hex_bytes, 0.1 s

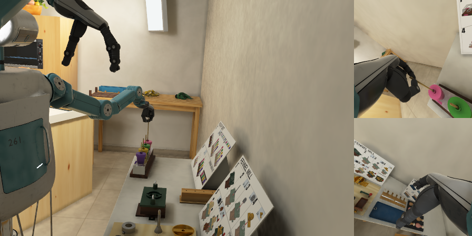R -186 51 732, 0 100 0, 97 0 -25, 96, tips 15 -12 123, 21 106 124, 4 106 125. L -132 438 1827, 5 99 9, -50 11 -86, 0, tips 18 -37 106, 20 -52 108, 7 -45 62. Base. Camera 662, 1 21 98, 100 -7 0

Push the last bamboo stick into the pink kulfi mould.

8008008008008008000008008008008008008008008008007FE8128B1800800800FFF800800800800800800800800800800800800
